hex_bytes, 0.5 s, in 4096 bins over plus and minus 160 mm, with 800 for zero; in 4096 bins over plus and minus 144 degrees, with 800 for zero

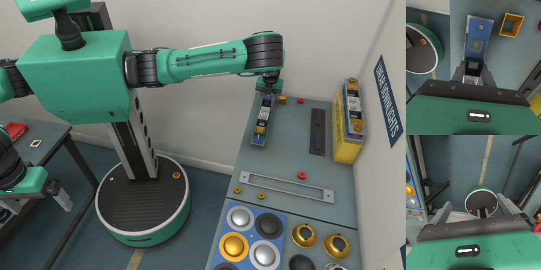R -401 519 291, 0 100 0, -100 0 -3, 110. L 250 774 934, 0 100 -1, 95 -1 -32, 39. Base. Camera 1633, -4 72 69, 100 6 0

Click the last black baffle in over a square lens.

8018068008008008000007FF7FD8F0800800800B94800800800
